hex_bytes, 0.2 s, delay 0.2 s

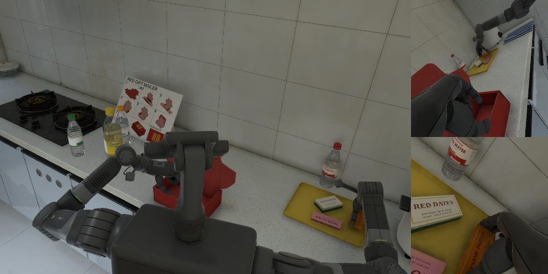R 619 867 910, 0 100 -1, 56 1 83, 96, tips 15 -11 123, 21 104 125, 3 103 125, -13 104 122, -27 95 107. L -80 757 895, 36 93 1, -93 36 -7, 19, tips 15 -23 124, 16 -71 125, 6 -43 75, -10 -40 66, -21 -39 59. Base. Camera 1702, 2 51 86, 100 -4 0

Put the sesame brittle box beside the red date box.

9078407A38017FF9901C68008008008008008008008008008008008008008008007FB801802800800800CD3800800800800800800800800800800800800800800800800800800
